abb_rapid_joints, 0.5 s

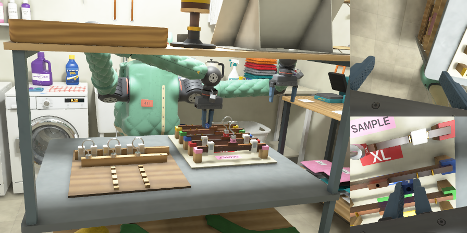R joints 125 14 -110 107 121 -72 82, 614 142 122, 0 0 -100, 2 -100 0, 17. L joints 145 88 -116 119 106 -114 34, 516 565 208, 0 0 -100, 0 -100 0, 110. Torso joints 483. Base. Camera 1830 -345 500, -93 26 -26, 26 97 5
T_ROB_R: MoveAbsJ [125.1,13.7,-109.6,107.4,120.8,-72.1,81.6], vmax, fine, tool0;
T_ROB_R: g_MoveTo 16.7;
T_ROB_L: MoveAbsJ [145.0,87.9,-115.9,118.8,106.1,-114.3,33.8], vmax, fine, tool0;
T_ROB_L: g_MoveTo 110.0;
Set_torso [483.2];
Set_base [0.0,0.0,0.0];

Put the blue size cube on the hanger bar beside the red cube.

T_ROB_R: MoveAbsJ [123.8,7.4,-108.7,102.8,120.9,-71.3,84.3], vmax, fine, tool0;
T_ROB_R: g_MoveTo 0.0;
T_ROB_L: MoveAbsJ [145.0,87.8,-115.9,118.9,106.2,-114.2,34.0], vmax, fine, tool0;
Set_torso [484.4];
